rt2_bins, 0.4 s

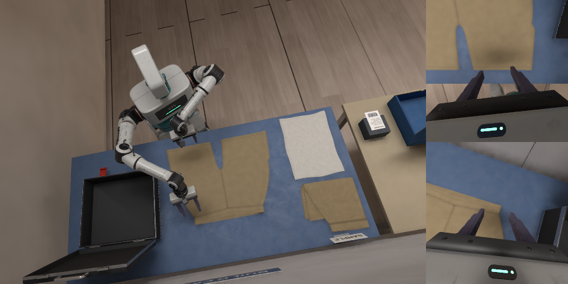R 685 -224 125, 43 -13 -89, -27 -96 1, 74. L 353 -35 145, 0 0 -100, -28 -96 0, 78. Base. Camera 987 -89 1556, -36 11 -92, 55 83 -12

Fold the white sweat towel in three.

0 145 131 105 126 116 123 120 108 92 102 129 129 117 116 128 128 128
